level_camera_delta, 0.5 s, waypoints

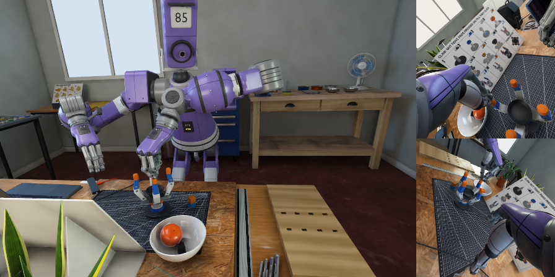R -408 308 711, -1 100 0, 63 1 -77, 96, tips 15 -12 123, 21 106 124, 4 106 125, -13 107 122. L -175 296 587, 0 100 0, 57 0 82, 0, tips 14 -40 124, 24 -48 125, 6 -50 125, -10 -41 64. Base. Camera 479, -1 32 95, 100 4 0

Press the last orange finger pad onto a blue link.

R500500500t500500500i500500500m500500500r500500500 L500521501499499500500t502488496i499504499m500505498r500500497
